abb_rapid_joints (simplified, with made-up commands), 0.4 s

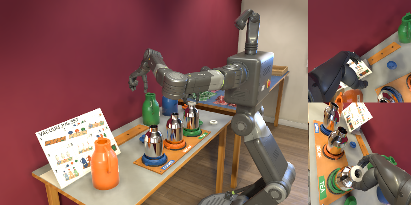R joints 34 32 -44 128 42 -86 19, 364 -58 230, 0 0 -100, 71 71 0, 52, tips 15 11 125, 24 78 125, 6 78 126, -10 43 57, -22 41 52. L joints 93 71 -77 109 73 -75 40, 481 340 402, 1 -1 -100, -100 0 -1, 67, tips 15 -6 124, 24 -88 125, 6 -88 125, -10 -41 66, -22 -39 60. Torso joints 368. Base. Camera -417 1425 811, 56 -76 -33, -81 -59 -2
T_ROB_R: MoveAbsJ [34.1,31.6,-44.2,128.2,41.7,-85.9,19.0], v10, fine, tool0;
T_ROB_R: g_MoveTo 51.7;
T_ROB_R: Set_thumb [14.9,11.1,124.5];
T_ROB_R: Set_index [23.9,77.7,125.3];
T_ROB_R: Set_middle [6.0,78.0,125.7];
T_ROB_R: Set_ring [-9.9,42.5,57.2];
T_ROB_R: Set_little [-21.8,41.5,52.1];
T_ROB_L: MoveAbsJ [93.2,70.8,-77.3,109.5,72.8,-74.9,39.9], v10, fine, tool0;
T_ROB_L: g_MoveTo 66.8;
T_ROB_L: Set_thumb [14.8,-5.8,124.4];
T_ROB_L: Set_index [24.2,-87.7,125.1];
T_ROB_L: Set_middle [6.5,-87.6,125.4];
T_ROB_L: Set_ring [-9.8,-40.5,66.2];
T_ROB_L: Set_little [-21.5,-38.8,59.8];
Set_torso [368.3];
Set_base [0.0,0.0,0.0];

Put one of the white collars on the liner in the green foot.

T_ROB_R: MoveAbsJ [34.0,31.6,-44.3,128.2,41.6,-85.8,19.0], v10, fine, tool0;
T_ROB_R: g_MoveTo 68.3;
T_ROB_R: Set_thumb [15.7,1.8,124.5];
T_ROB_R: Set_index [24.0,89.7,125.4];
T_ROB_R: Set_middle [6.1,90.1,125.6];
T_ROB_R: Set_ring [-9.9,42.5,59.2];
T_ROB_R: Set_little [-21.8,40.5,54.1];
T_ROB_L: Set_thumb [14.8,-6.1,124.4];
T_ROB_L: Set_index [24.2,-87.9,125.1];
T_ROB_L: Set_ring [-9.8,-40.6,65.4];
T_ROB_L: Set_little [-21.4,-38.8,59.8];
Set_base [0.0,0.1,0.0];
